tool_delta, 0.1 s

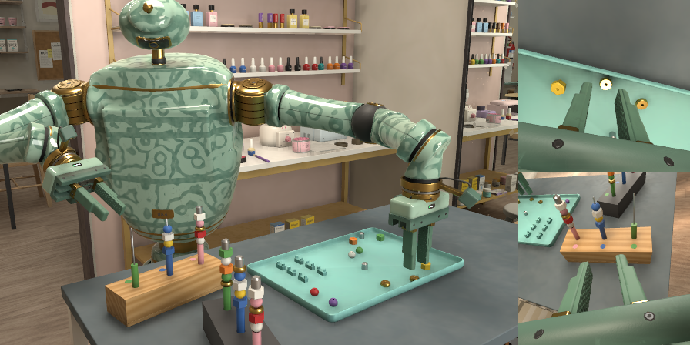R -271 269 853, 73 50 -46, -53 -1 -85, 30. L 281 365 841, 1 100 1, -80 1 -60, 29. Base. Camera 410, 0 23 97, 100 1 0

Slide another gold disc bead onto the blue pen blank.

R500500500 L500502504500500500500 B500500500
